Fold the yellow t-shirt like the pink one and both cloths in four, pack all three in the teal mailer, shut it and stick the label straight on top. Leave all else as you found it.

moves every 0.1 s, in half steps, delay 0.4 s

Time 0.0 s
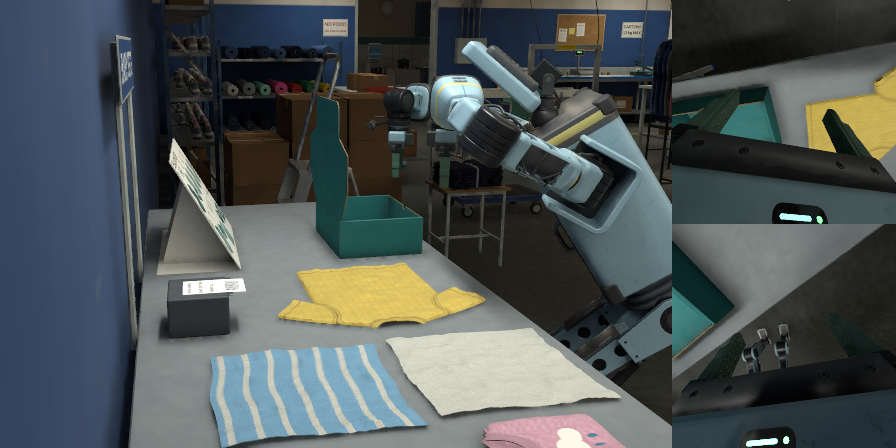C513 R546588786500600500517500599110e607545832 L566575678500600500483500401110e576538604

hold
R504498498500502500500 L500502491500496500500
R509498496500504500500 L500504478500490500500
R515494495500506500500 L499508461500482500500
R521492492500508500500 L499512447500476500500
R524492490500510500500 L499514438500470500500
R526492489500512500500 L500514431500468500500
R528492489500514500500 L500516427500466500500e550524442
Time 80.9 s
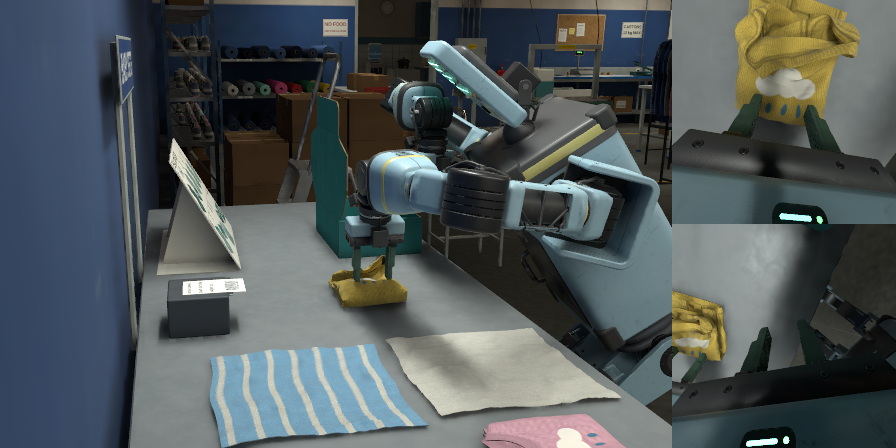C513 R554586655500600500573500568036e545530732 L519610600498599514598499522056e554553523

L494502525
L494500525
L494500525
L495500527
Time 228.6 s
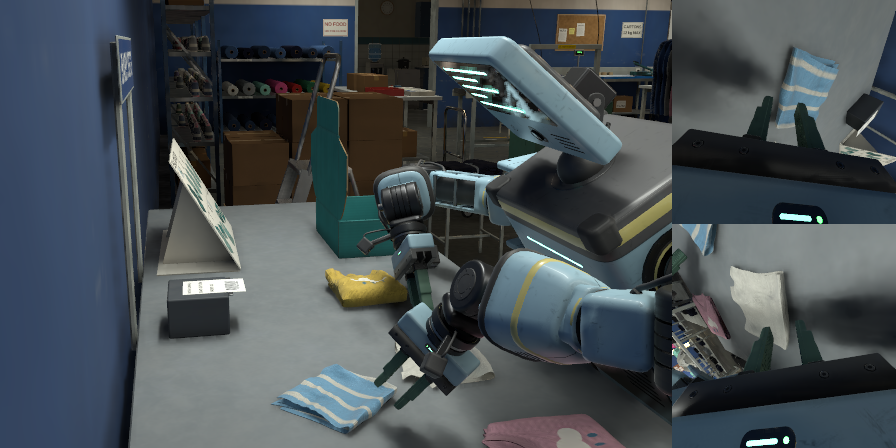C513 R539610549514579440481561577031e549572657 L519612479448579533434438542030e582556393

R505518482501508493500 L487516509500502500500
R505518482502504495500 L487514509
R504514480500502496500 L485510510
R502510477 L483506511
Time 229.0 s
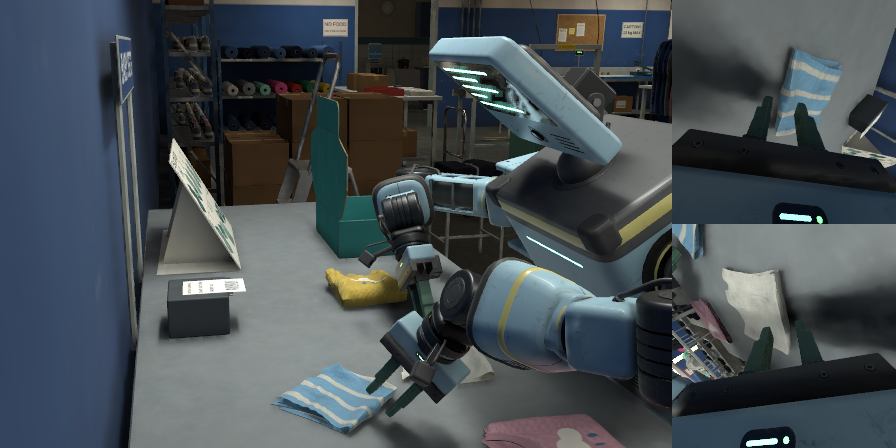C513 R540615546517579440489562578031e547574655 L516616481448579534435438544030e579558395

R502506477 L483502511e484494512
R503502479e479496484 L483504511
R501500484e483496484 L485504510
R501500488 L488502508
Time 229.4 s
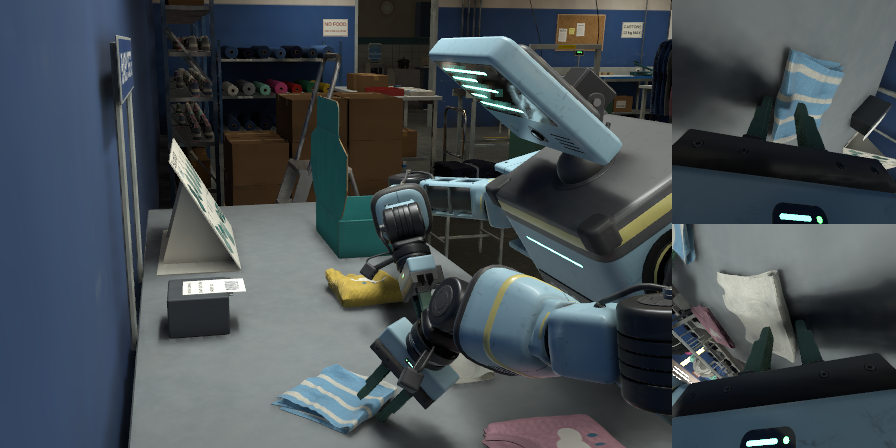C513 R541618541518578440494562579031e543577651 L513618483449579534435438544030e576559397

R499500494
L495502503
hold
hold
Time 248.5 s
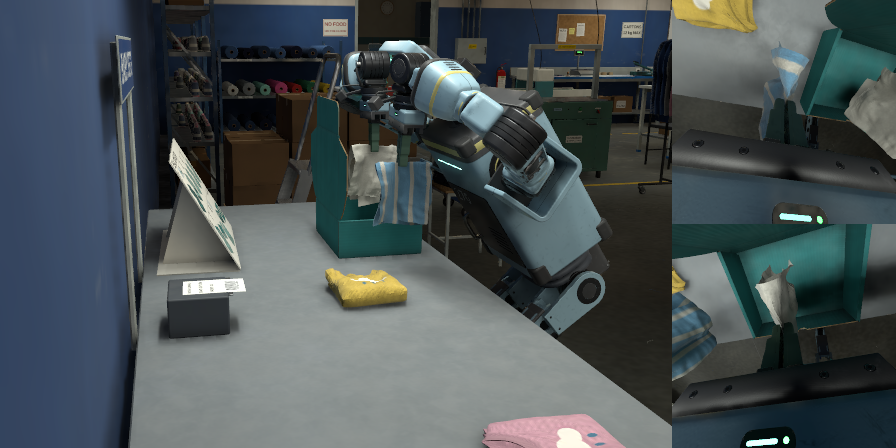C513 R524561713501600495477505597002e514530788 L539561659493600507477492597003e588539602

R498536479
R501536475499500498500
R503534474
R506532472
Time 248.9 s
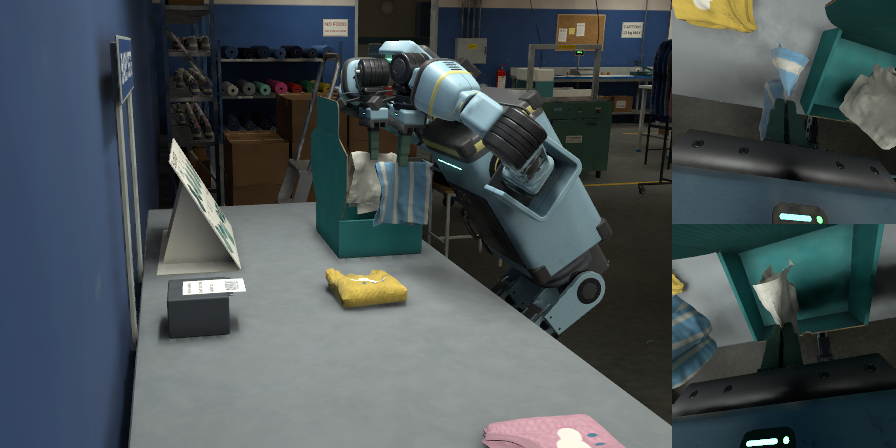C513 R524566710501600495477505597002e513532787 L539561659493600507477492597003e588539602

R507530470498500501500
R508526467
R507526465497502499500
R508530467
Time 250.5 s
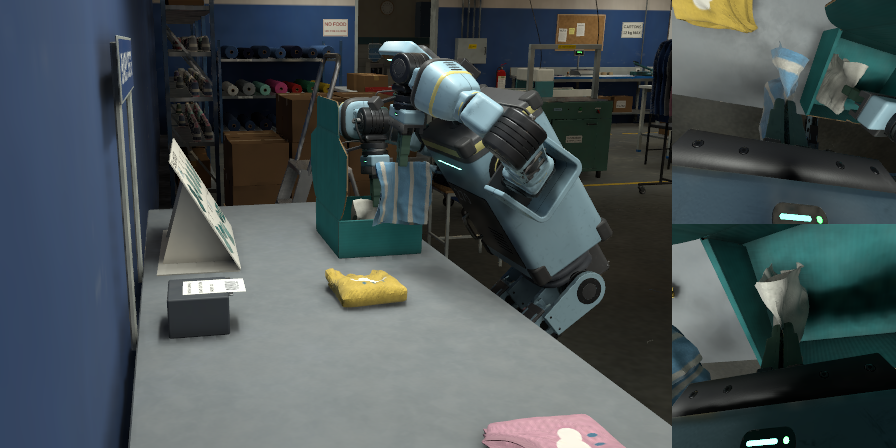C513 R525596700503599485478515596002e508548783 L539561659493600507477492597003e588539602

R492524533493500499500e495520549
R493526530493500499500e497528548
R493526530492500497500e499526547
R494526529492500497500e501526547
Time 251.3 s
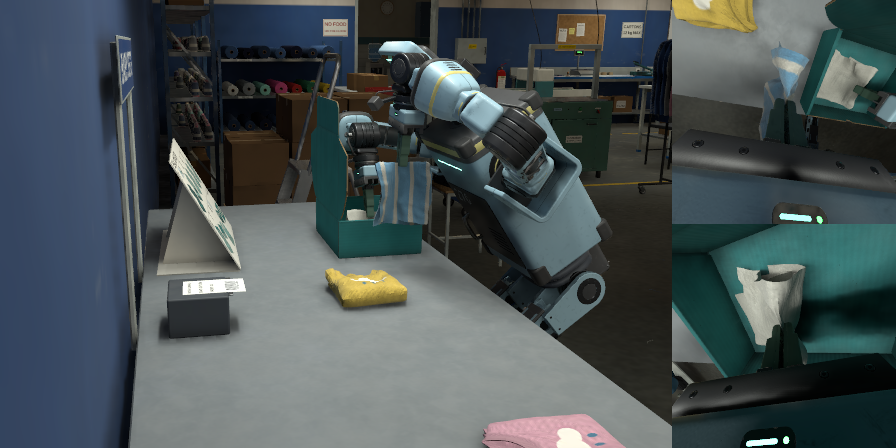C513 R521606715506596473479528594002e505557804 L539561659493600507477492597003e588539602

R494528521496500500500
R496522515
R497516512497500499500
R498508505
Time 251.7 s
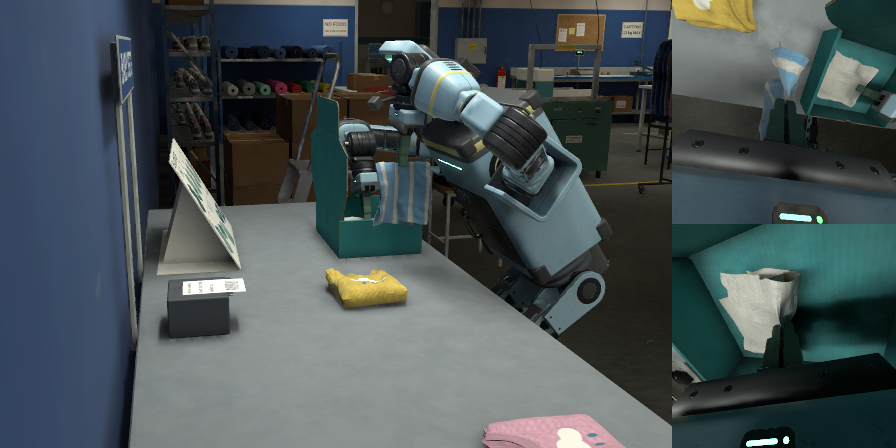C513 R520613721507595469479532592002e505563814 L539561659493600507477492597003e588539602

hold
hold
hold
R498502510505500502500
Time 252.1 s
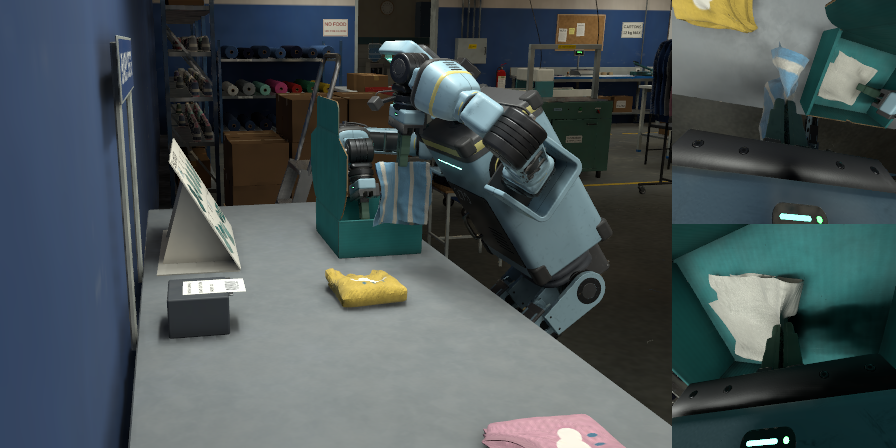C513 R519617724507594467479534592002e506567819 L539561659493600507477492597003e588539602

R497504517510500502500
R497504512509500500500
hold
R500500500
hold
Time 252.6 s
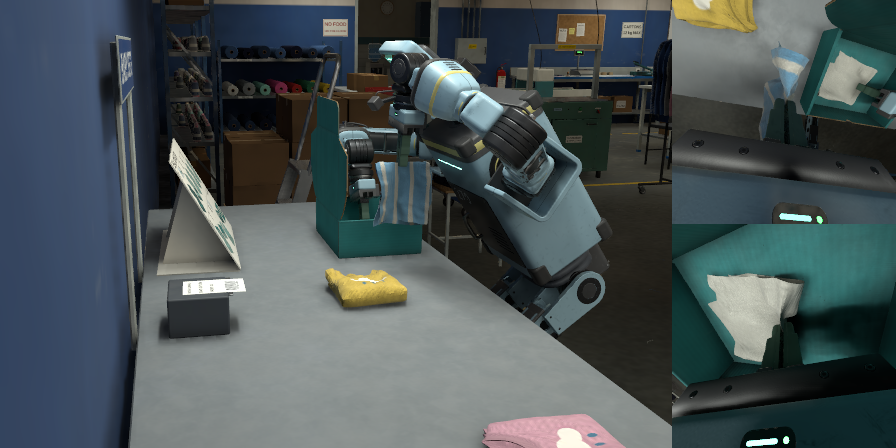C513 R519617725507594468479533592002e507567819 L539561659493600507477492597003e588539602

R500500500500500500520
hold
hold
hold
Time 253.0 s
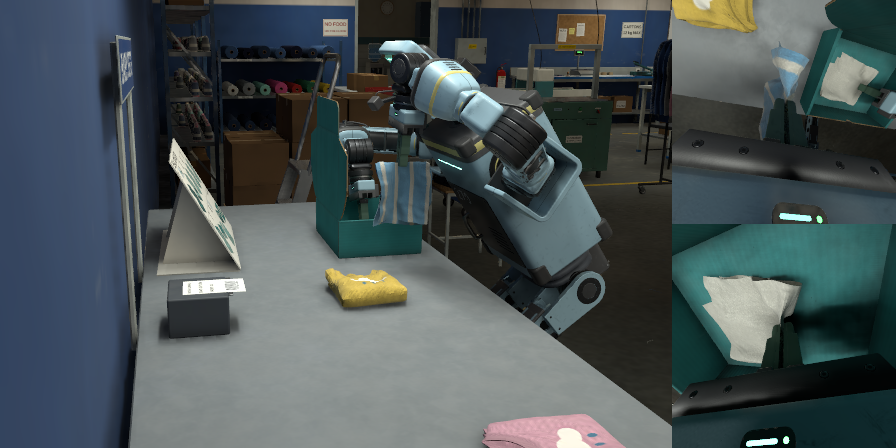C513 R519618727507596472479529593002e506566819 L539561659493600507477492597003e588539602

hold
hold
R501498502
R499488507504500503500
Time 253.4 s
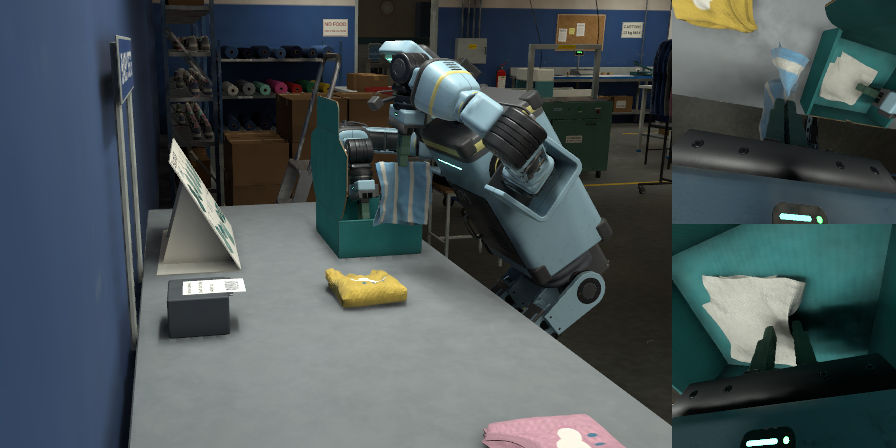C513 R519618727507596472479529593022e506566819 L539561659493600507477492597003e588539602

R496474515506500504500
R495460518506500504500e504462505
R496448520508500503500e504460505
R499436516508500503500e504460498
R503430514507500501500e506458499
R504428513507500501500e508452498
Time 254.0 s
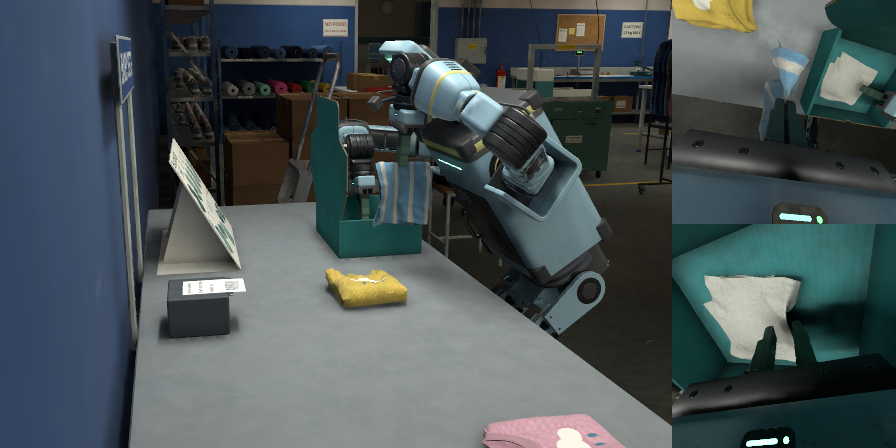C513 R518614729506597474479526594022e507564819 L539561659493600507477492597003e588539602

R505428515507500501500
R505436529503500501500
R504446545497500499500
R500458558493500499500
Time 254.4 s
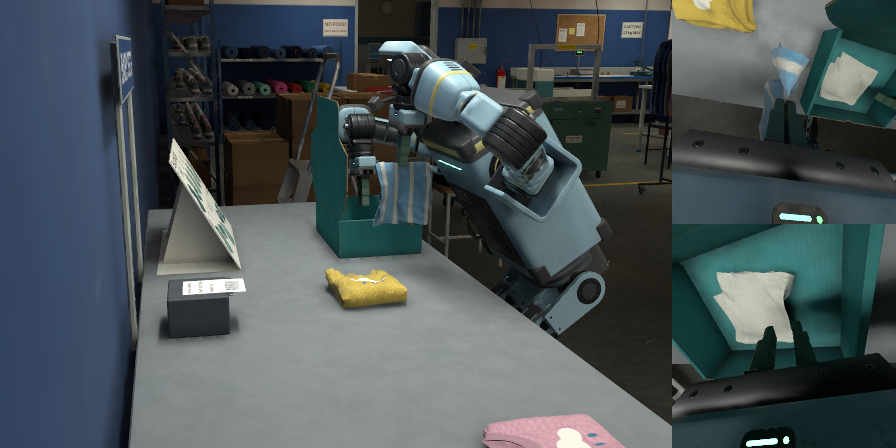C513 R519600732504598479478521595022e508555820 L539561659493600507477492597003e588539602

R499466565492500497500
R498474568494500496500
R496478569495500498500
R494482570495500498500
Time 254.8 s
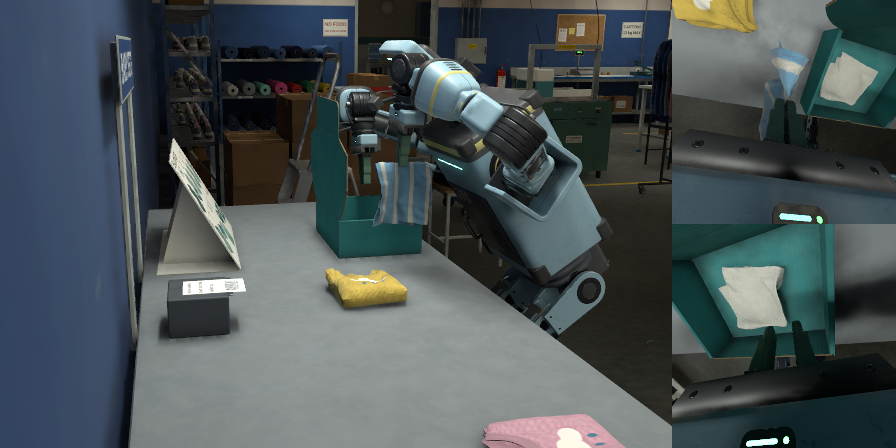C513 R520586740504598480478521595022e511548825 L539561659493600507477492597003e588538602

R495486572495500498500
R496490573495500498500e552514570
R496494573493500499500
R495496572488500497500
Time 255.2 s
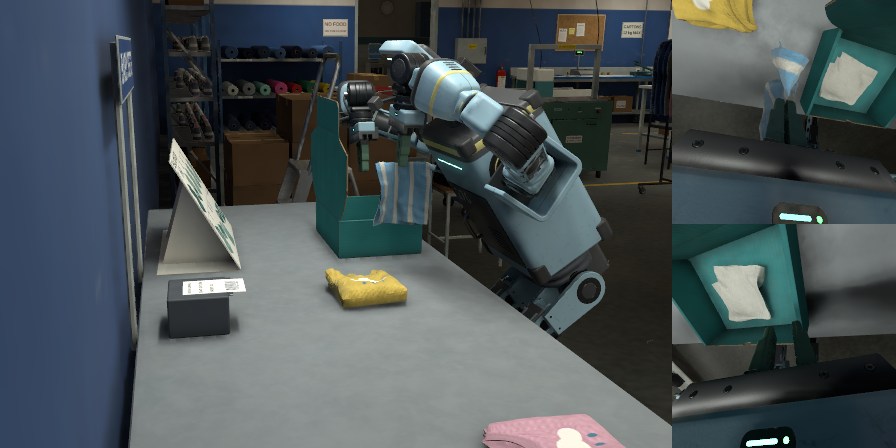C513 R519580754505596474479526594022e518550841 L539561659493600507477492597003e588538602

R494498570485500496500
R494500565484500495500
R496500555485500496500
R495500545488500497500
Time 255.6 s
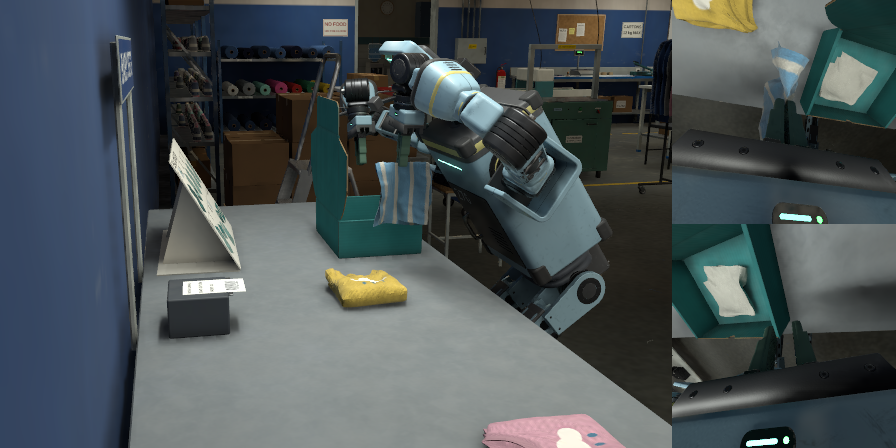C513 R518578770506595468479532592022e529554856 L539561659493600507477492597003e588539602

R496502533492500497500
R498502519495500498500
hold
hold
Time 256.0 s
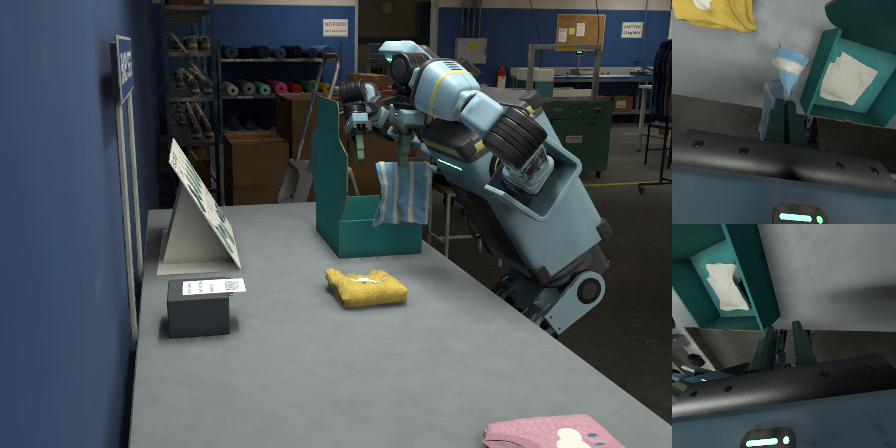C513 R517578784509590457480544587022e544560869 L539561659493600507477492597003e588539602

hold
hold
L497500508
L494500519
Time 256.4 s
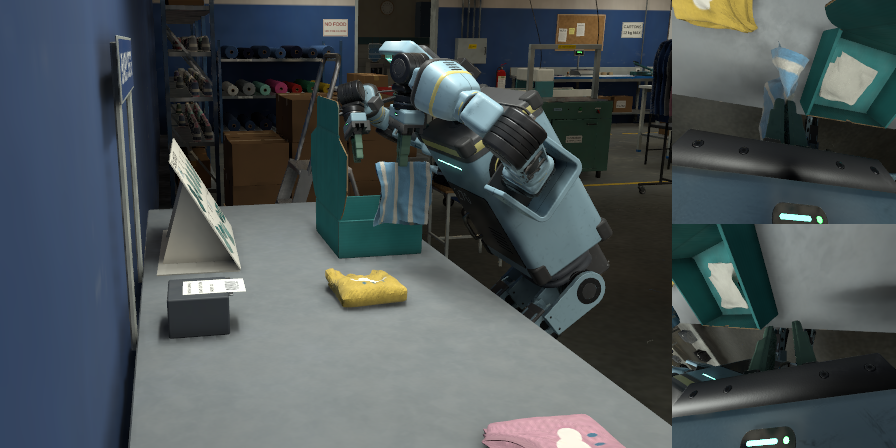C513 R516578787510588453480548586022e549562872 L539561659493600507477492597003e588539602

L489498528
L485498534
L484500541
L484500544
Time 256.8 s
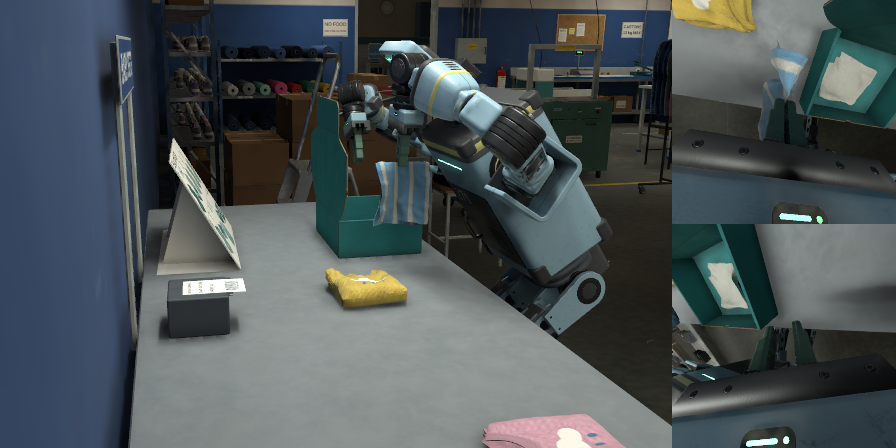C513 R516578787510588454480547586022e549562872 L538561660493600507477492597003e588538603

L483500546499502498500
L484500548
L485500547e470478530
L486500545
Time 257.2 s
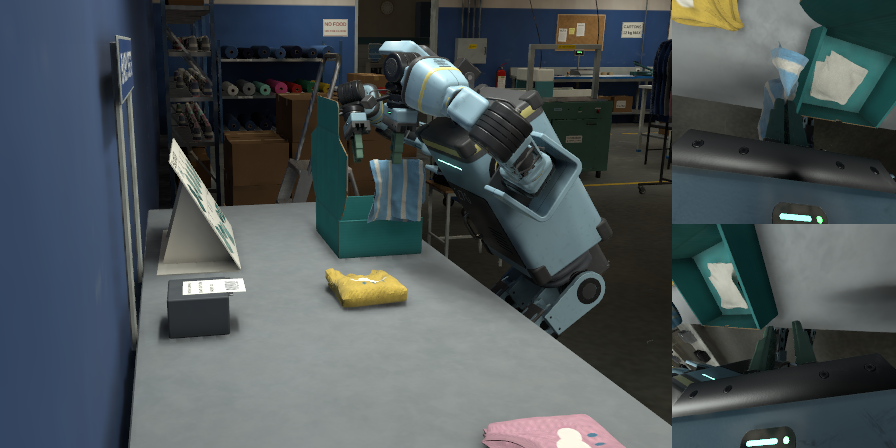C513 R516578787510588454480547586022e549562872 L535561668494600507477492597003e582536606

L487498546
R500500500 L487500546500500500500
L487502546497500499500
L490506547
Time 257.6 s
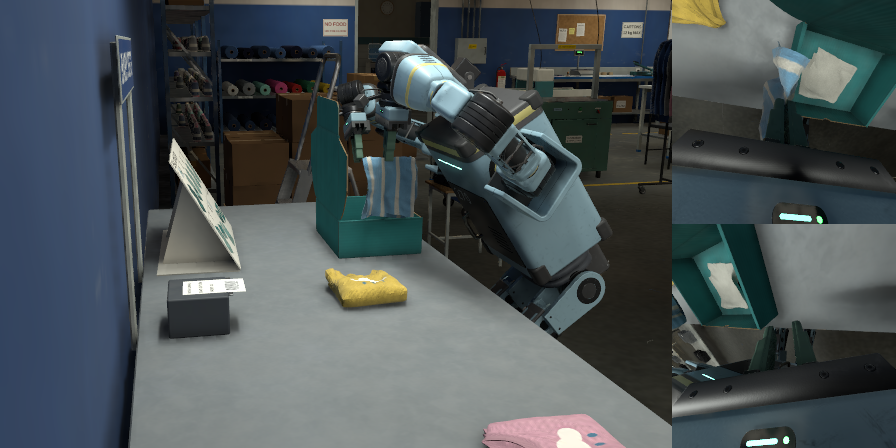C513 R516578787510588454480547586022e549562872 L532561678495600506478493597003e574532613

L490510547498500501500
L491512545498500501500
L490516543497500499500
L491522540
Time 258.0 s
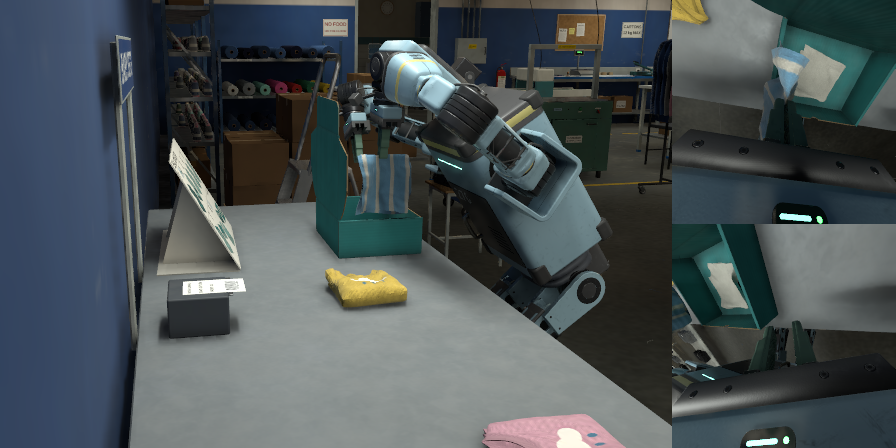C513 R516578787510588454480547586022e549562872 L529561688495600505478494597003e568529620

L494532528497500499500e484498521
L497540512496500500500
L500544500
L502548495497502499500
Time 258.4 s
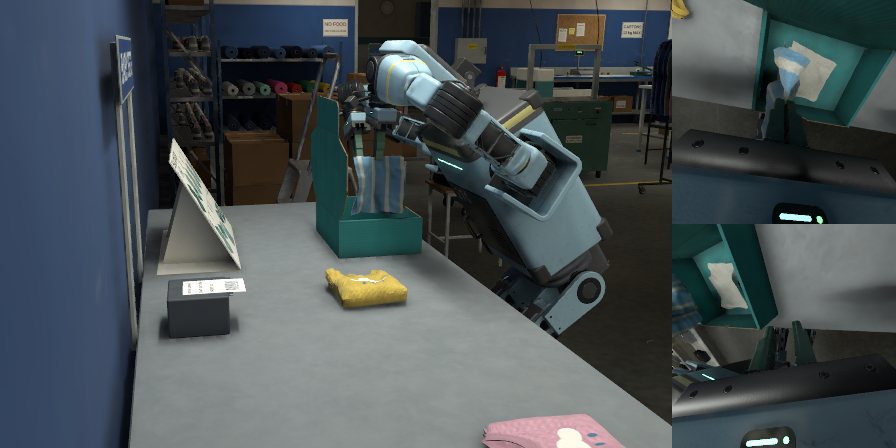C513 R516578787510588454480547586022e549562872 L527564698496600504478495597003e561527627

L502548490
L501548493497500499500
L501548497496500500500
L500546504493500499500
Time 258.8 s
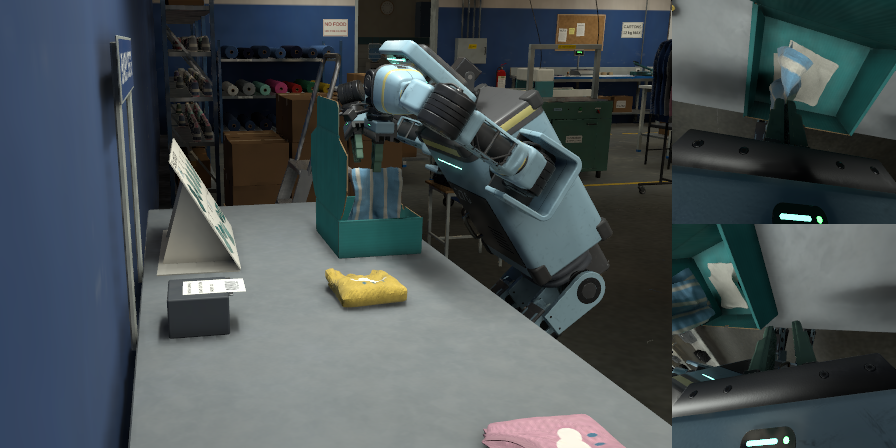C513 R516578787510588454480547586022e549562872 L526573700496600502478498597003e558528630

L497542517493500499500
L494538525493500499500
L493536530493500499500
L493530535493500499500
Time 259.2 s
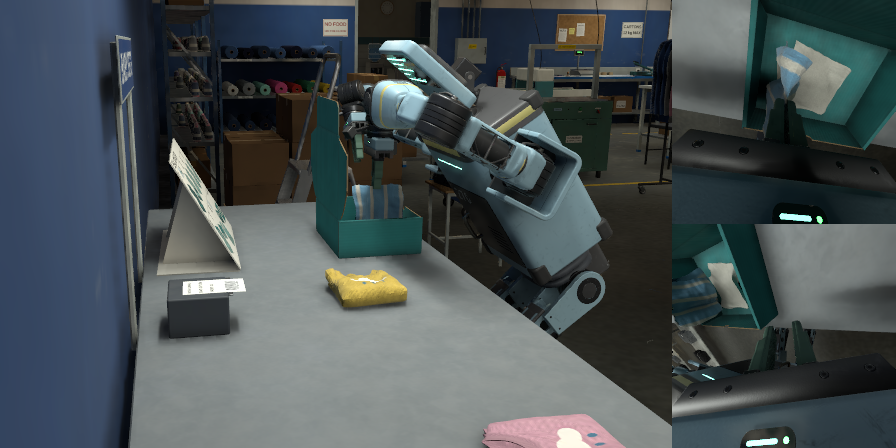C513 R516578787510588454480547586022e549562872 L527584699496600498478501598003e556533628

L492526537493500499500e474498551
L491524540493500499500e475498550
L491524540492500497500e475502553
L491524540492500497500
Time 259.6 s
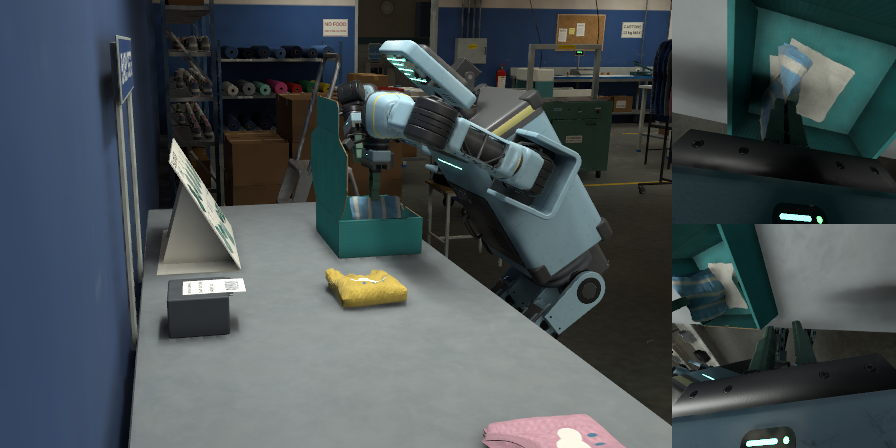C513 R516578787510588454480547586022e549562872 L525592705498600493478506597003e551535635

L492526537493500499500
L492526537493500499500
L492526537493500499500
L492528537493500499500
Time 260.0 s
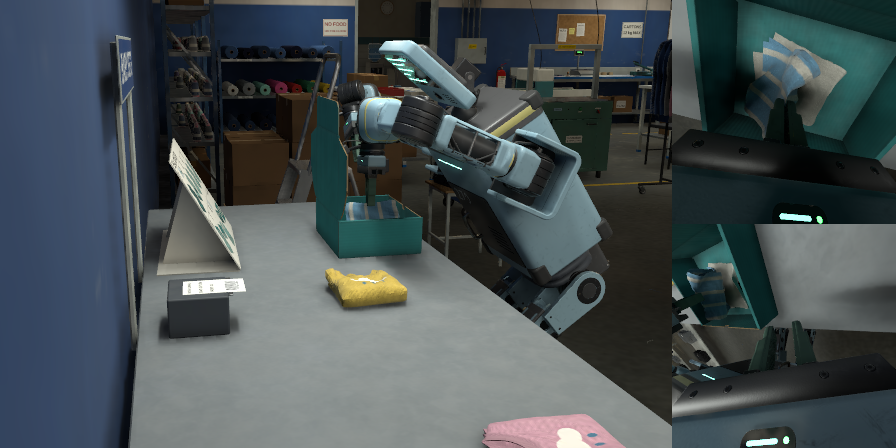C513 R516578787510588454480547586022e549562872 L523597714499599487478512597003e545535646

L493528535493500499500
L492528533493500499500
L492526533493500499500
L494526529493500499500
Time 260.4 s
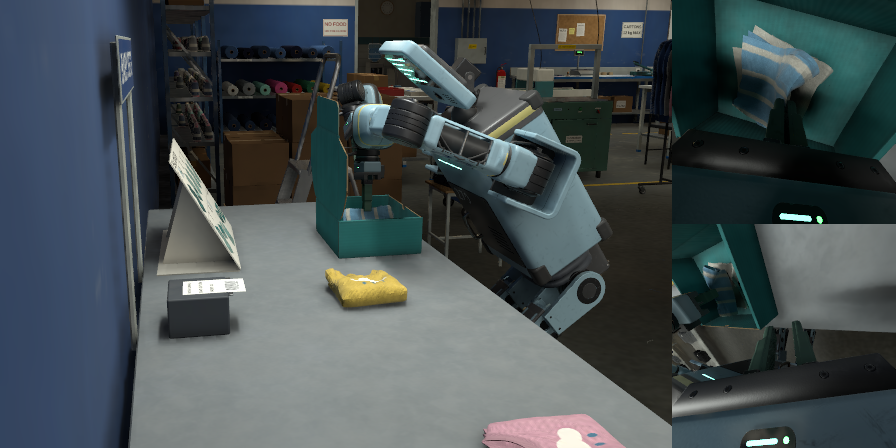C513 R516578787510588454480547586022e549562872 L521603722501598482478518596003e540537657

L495520522
L496514515497500499500
L497508508
hold
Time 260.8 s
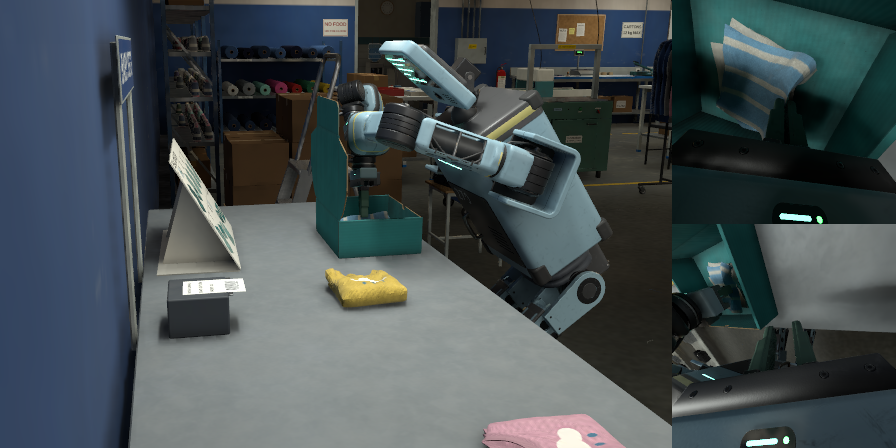C513 R516578787510588454480547586022e549562872 L520609729502597476478524595003e537540668

hold
hold
hold
L499504507
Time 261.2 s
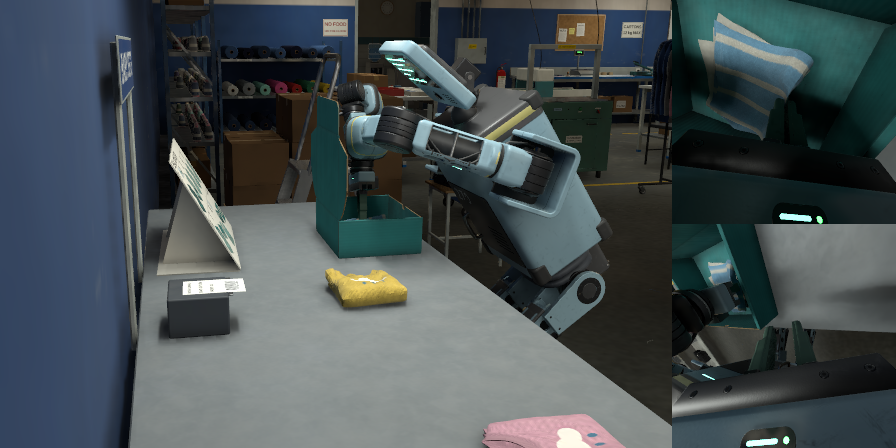C513 R516578787510588454480547586022e549562872 L519612732502597474478526594003e536543674

L499506516
L498508519501500502500
L497506517
L496504511
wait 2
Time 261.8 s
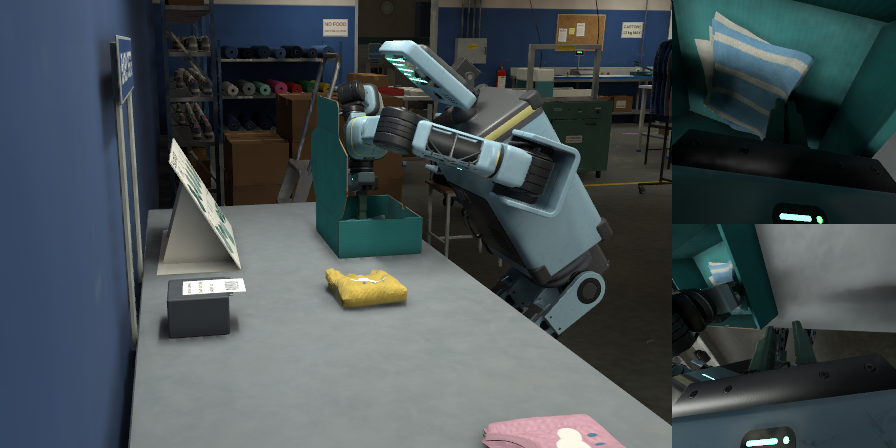C513 R516578787510588454480547586022e549562872 L519612734503597474478525594003e536543675

hold
hold
hold
hold
